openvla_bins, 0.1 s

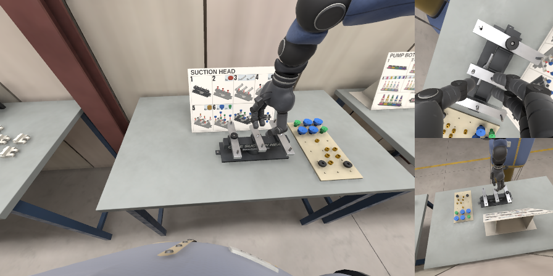R 208 -38 554, 0 65 76, -42 -69 59, 31, tips 0 -27 176, 15 25 178, -15 26 178. Base. Camera 576, 0 -66 -75

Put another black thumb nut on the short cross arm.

148 132 127 128 128 128 52 128 128 128 128 128 128 128 128 128 128 128 128
